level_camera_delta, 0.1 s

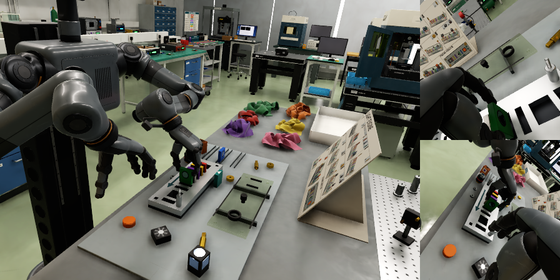R -171 360 562, -1 100 -1, 54 1 84, 96, tips 17 -13 122, 29 106 123, 6 107 125, -18 107 121. L -38 453 798, 0 100 1, -96 0 29, 23, tips 16 -19 123, 26 -73 125, 6 -45 63, -14 -43 56. Base. Camera 545, 3 40 92, 100 -7 0

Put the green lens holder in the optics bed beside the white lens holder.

R500500500t500500500i500500500m500500500r500500500 L499501500500498500485t503482497i498518496m500500500r500500500 B500500500
